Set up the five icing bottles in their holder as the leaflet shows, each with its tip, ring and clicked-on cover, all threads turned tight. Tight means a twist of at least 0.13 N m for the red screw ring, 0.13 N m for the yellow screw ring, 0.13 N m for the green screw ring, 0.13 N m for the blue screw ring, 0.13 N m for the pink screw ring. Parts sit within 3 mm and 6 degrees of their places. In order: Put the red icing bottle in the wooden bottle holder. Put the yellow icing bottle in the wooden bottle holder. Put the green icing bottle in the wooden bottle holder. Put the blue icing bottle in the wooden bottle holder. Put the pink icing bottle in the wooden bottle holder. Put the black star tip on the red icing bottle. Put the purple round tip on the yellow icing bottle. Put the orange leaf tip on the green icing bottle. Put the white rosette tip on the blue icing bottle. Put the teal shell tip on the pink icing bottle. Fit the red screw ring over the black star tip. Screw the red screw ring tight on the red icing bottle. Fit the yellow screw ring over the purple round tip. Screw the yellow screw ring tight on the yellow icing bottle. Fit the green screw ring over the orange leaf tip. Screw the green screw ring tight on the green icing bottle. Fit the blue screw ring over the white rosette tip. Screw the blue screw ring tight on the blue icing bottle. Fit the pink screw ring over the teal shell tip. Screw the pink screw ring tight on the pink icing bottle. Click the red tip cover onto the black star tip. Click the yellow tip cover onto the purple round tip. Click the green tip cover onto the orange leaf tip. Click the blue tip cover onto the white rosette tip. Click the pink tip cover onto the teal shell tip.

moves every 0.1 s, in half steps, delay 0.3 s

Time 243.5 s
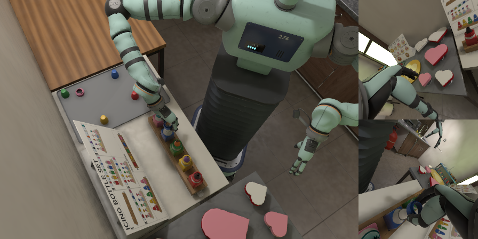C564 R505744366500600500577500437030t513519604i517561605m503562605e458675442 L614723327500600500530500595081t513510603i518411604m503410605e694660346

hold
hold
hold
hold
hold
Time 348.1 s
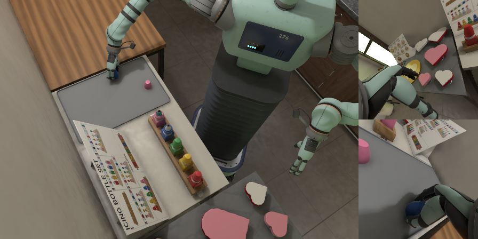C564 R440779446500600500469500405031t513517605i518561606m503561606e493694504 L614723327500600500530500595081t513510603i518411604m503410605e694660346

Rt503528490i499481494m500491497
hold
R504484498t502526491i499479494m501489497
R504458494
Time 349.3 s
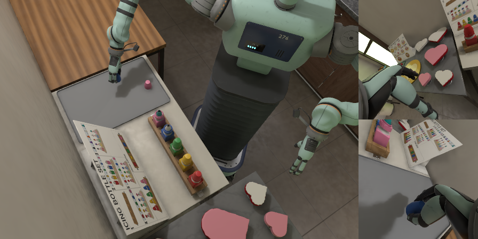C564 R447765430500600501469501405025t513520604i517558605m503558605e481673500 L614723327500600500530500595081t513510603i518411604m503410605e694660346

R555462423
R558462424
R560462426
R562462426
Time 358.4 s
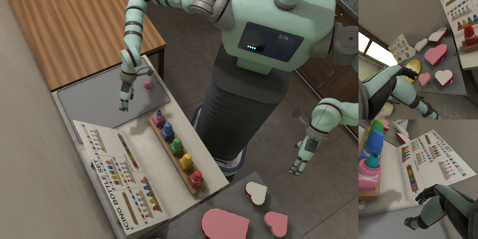C564 R464756396500600499469499405045t513511605i518568605m504568605e476693487 L614723327500600500530500595081t513510603i518411604m503410605e694660346

R542522592
R539522588
R537522578
R528524558
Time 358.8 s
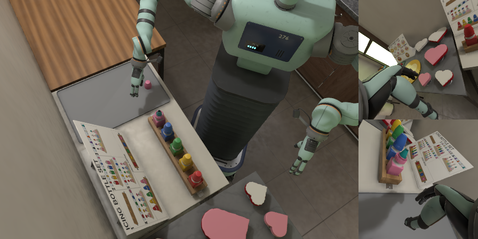C564 R473761417500600499469499405045t513511605i518568605m504568605e490690504 L614723327500600500530500595081t513510603i518411604m503410605e694660346

R518524537
R509514517
hold
hold
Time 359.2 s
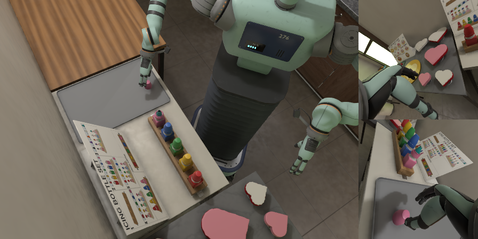C564 R480767432499600499469499405045t513511605i518568605m504568605e502684514 L615723327500600500530500595081t513510603i518411604m503410605e694660346

R500498500
hold
hold
hold
R500498498
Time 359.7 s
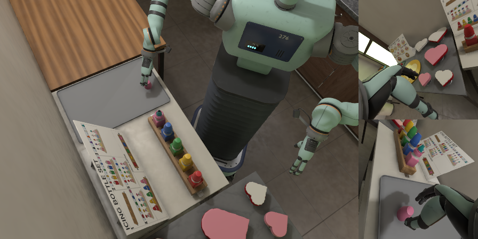C564 R480768433500600499469499405045t513511605i518568605m504568605e503684514 L614723327500600500530500595081t513510603i518411604m503410605e694660346

hold
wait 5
R502516500
R504534500
R502538498502500500500
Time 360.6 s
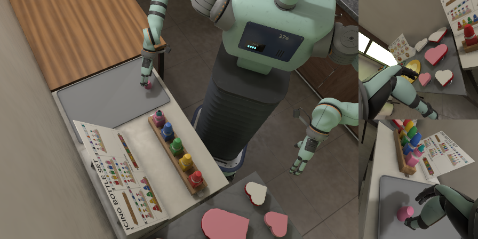C564 R480768433500600499469499405045t513511605i518568605m504568605e503684514 L614723327500600500530500595081t513510603i518411604m503410605e694660346

R500536500
R500526500
R500512500
R502504500
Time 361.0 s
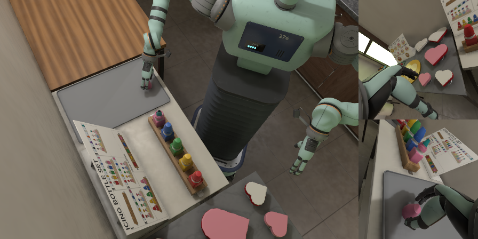C564 R481776433500600500469500405045t513511605i518568605m504568605e504690513 L614723327500600500530500595081t513510603i518411604m503410605e694660346

hold
hold
hold
Rt499506500i500494500m500494500
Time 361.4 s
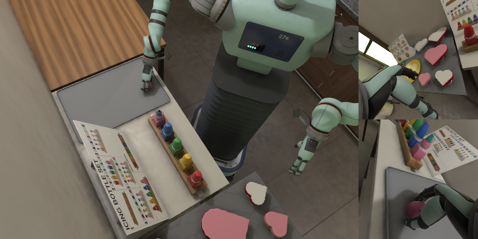C564 R481779433500600500469500405045t513511605i518568605m504568605e504693512 L614723327500600500530500595081t513510603i518411604m503410605e694660346

Rt499511500i500489500m500489500
Rt500512500i500488500m500488500
Rt500502500i500498500m500499500
Rt501513497i500493498m500497498
Rt502524492i499486495m500494497
Rt503528489i499482494m500491496
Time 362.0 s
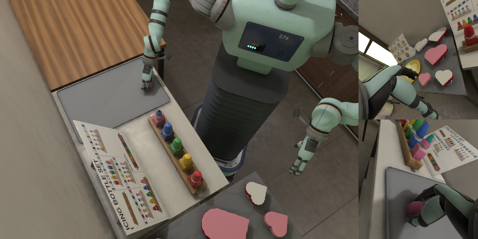C564 R481779433500600500469500405030t512518605i518560606m504560606e504693512 L614723327500600500530500595081t513510603i518411604m503410605e694660346

Rt503526490m500491497
R500482498t503527490i500480494m500488497
R500456494
R499440478500496500500
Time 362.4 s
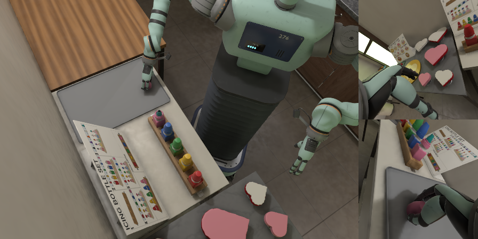C564 R481779433500600500469500405026t513521604i517559605m504560605e504693512 L614723327500600500530500595081t513510603i518411604m503410605e694660346

R495438452500492500500
R494442430500488498500
R495444418500486498500
R501446414500484500500
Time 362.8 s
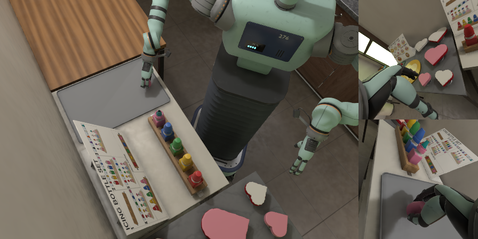C564 R480771431500600500470500405025t513521604i519558605m503559605e502688512 L614723327500600500530500595081t513510603i518411604m503410605e694660346

R507444413498484500500
R517442415498484500500
R525444418500484500500
R535444424500484500500
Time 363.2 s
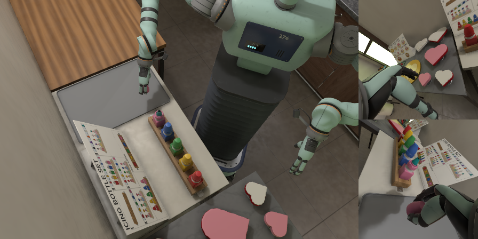C564 R480759414500600501480501402025t513521604i519558605m503559605e488687503 L614723327500600500530500595081t513510603i518411604m503410605e694660346

R546446427498484500500e454502431
R548454437498486500500e464510434
R547468453500488498500e472512442
R538488468500490498500
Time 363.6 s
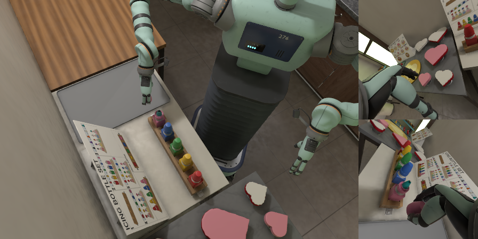C564 R485747395500600501492501400025t513521604i519558605m503559605e474686488 L614723327500600500530500595081t513510603i518411604m503410605e694660346

R523510483
R512516493498498500500
R506508500
R502500502
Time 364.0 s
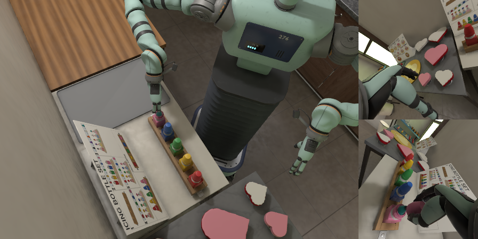C564 R494741384500600501502501400025t513521604i519558605m503559605e468689475 L614723327500600500530500595081t513510603i518411604m503410605e694660346

hold
hold
hold
hold
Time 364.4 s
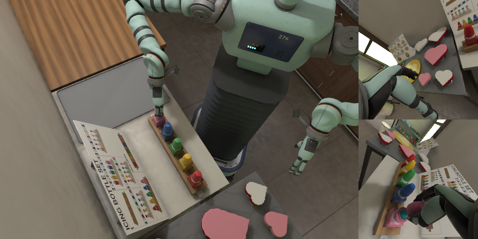C564 R496744383500600500503500400025t513521604i519558605m503559605e468692474 L614723327500600500530500595081t513510603i518411604m503410605e694660346

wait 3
R502496504
hold
hold
R500496502
hold
hold
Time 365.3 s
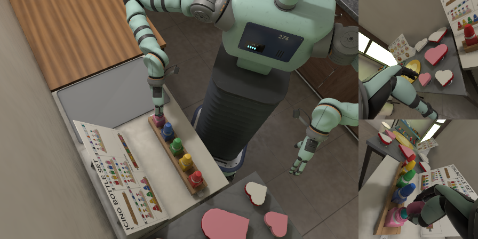C564 R496744383500600500503500400025t513521604i519558605m503559605e468692475 L614723327500600500530500595081t513510603i518411604m503410605e694660346

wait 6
R504510502
R504524504
R504526504
R502520502
R502516502
R500512502
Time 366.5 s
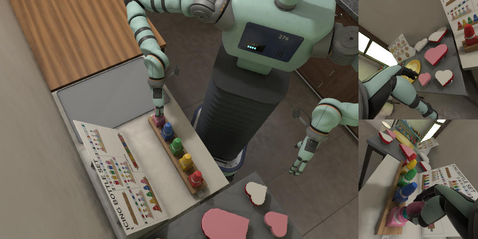C564 R496747383500600500503500400025t513520604i519558605m503559605e469694475 L614723327500600500530500595081t513510603i518411604m503410605e694660346

R500510502i498481493m501488495
R502506502
hold
hold
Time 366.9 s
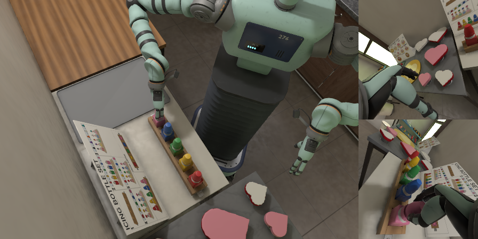C564 R496751383500600500503500400026t513520604i519558605m503559606e471697475 L614723327500600500530500595081t513510603i518411604m503410605e694660346

hold
R500504502
R500508502
R500508502
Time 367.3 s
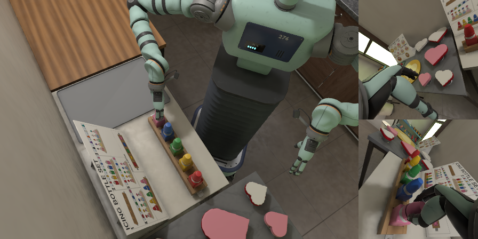C564 R496752383500600500503500400026t513520604i518558605m504559605e472698475 L614723327500600500530500595081t513510603i518411604m503410605e694660346

R500512502t504529490m501490497
hold
R500508504
R500504504
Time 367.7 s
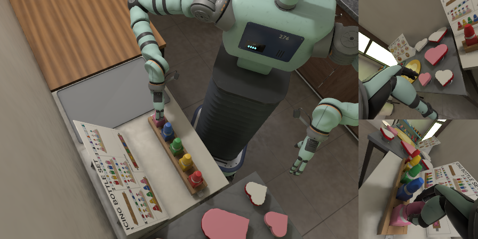C564 R496753383500600500503500400026t512519604i518557605m504559605e472699475 L615723327500600500530500595081t513510603i518411604m503410605e694660346

R500498504
R500494504
R500492502
R502492502
hold
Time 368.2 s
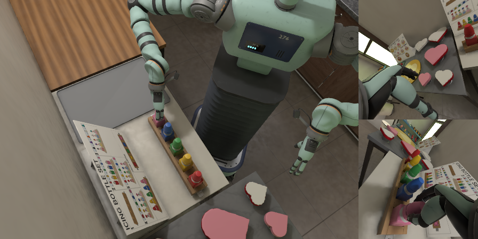C564 R496753383500600500503500400026t513519604i518558605m505559605e472699475 L614723327500600500530500595081t513510603i518411604m503410605e694660346

hold
hold
R500498502
R500502502
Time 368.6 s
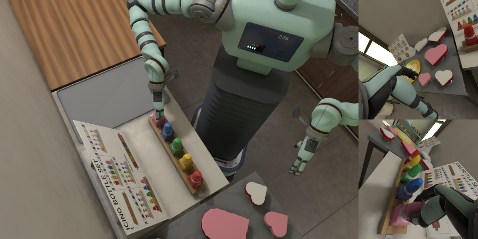C564 R496753383500600500503500400026t513519604i518558605m505559605e472698475 L614723327500600500530500595081t513510603i518411604m503410605e694660346

hold
hold
Rt503523493i498486496m500492497
Rt501508498i499495499m500497499
Rt500499500i500501500m500501500
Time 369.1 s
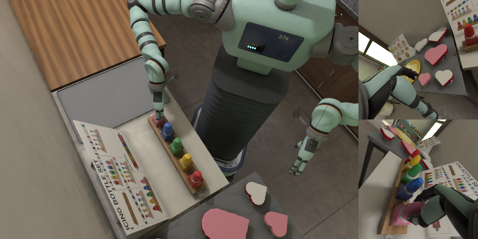C564 R496753383500600500503500400027t513519604i518558605m505559605e472699475 L614723327500600500530500595081t513510603i518411604m503410605e694660346

Rt500499500i501501500m500501500
Rt500498500i501501500m500502500
Rt500498500i500502500m500502500
Rt500494500i500505500m500505500
Rt500490500i499512500m500510500
Rt500489500i499513500m499511500
Rt500493500i499508500m499507500
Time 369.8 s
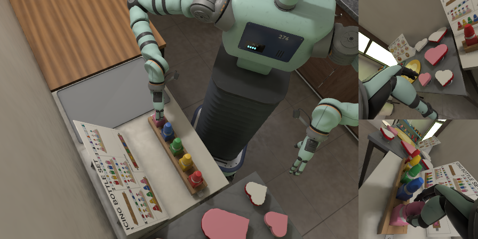C564 R496753383500600500503500400032t512516604i519561605m505562605e472699475 L614723327500600500530500595081t513510603i518411604m503410605e694660346

hold
hold
R502494502
R502474502
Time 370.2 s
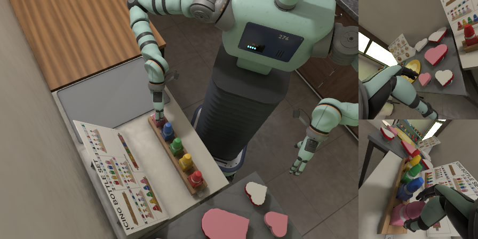C564 R496753383500600500503500400055t512506604i518573605m504573605e472699475 L614723327500600500530500595081t513510603i518411604m503410605e694660346

R500450502
R495438510500502500500
R489438523500506500500e489442525
R478446541500512498500e507444548
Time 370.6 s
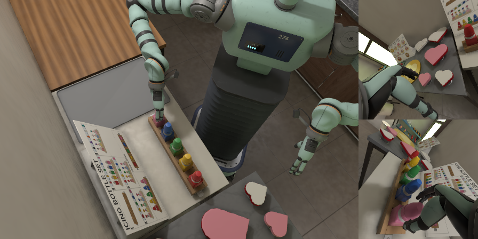C564 R496750383500600500503500400056t512505604i518574605m504573605e471697475 L614723327500600500530500595081t513510603i518411604m503410605e694660346

R469456558500516500500
R466464562500516502500
R466470560500518500500e523416557
R471476550500514500500e512382527
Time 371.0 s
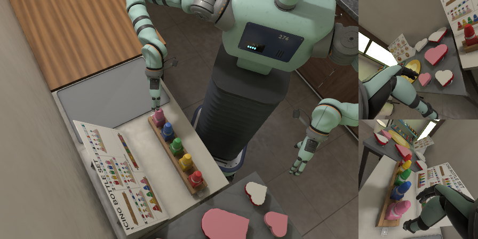C564 R492737389501600500496500400056t512505604i518574605m504573605e469685481 L614723327500600500530500595081t513510603i518411604m503410605e694660346

R480482535500508500500e509398509
R491490517502506500500e504448502
R496494506e500478498
R498496502500500502500
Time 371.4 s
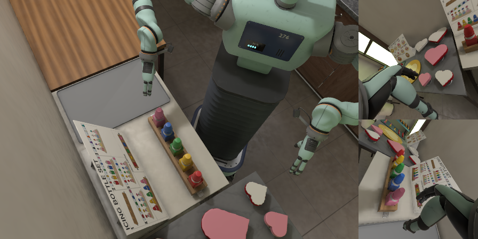C564 R485731401501600499485499401056t512505604i518574605m504573605e474667493 L614723327500600500530500595081t513510603i518411604m503410605e694660346

R500498502
hold
hold
hold
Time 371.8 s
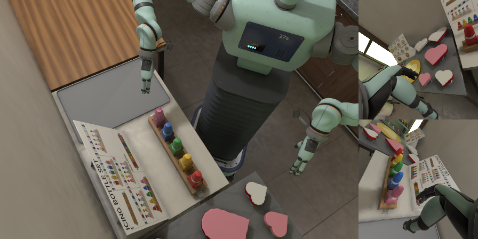C564 R484731402500600500484500401056t512505604i518574605m504573605e475659493 L614723327500600500530500595081t513510603i518411604m503410605e694660346

hold
hold
hold
hold
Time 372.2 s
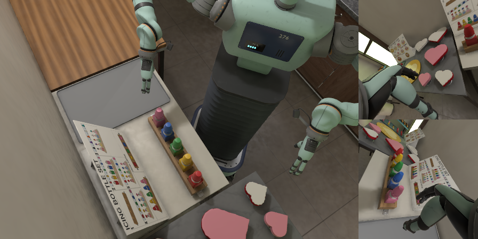C564 R484731402500600500484500401056t512505604i518574605m504573605e475659493 L614723327500600500530500595081t513510603i518411604m503410605e694660346

hold
hold
hold
hold
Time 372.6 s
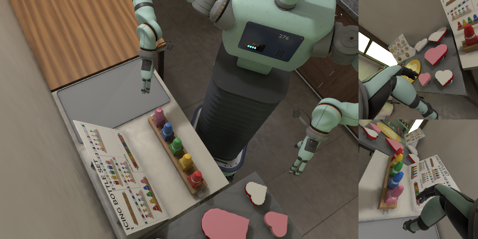C564 R484731402500600500484500401056t512505604i518574605m504573605e475659493 L614723327500600500530500595081t513510603i518411604m503410605e694660346

done
